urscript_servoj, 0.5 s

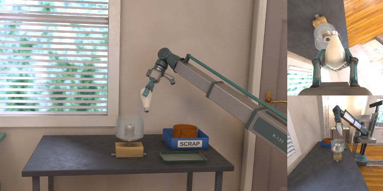R joints 54 114 210 210 29 -104 -25, 622 -614 322, 46 17 -87, 26 92 31, 54. Torso joints 447. Base. Camera 873 1011 561, -14 -98 -15, -99 14 3
servoj([0.9491, 1.9965, 0.210, 0.210, 0.5051, -1.8122, -0.4390])
rq_move(110)
set_torso([0.447])
set_base([0.000, 0.000, 0.0000])

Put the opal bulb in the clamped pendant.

servoj([0.8984, 1.9428, 0.255, 0.255, 0.5474, -1.9211, -1.3518])
rq_move(133)
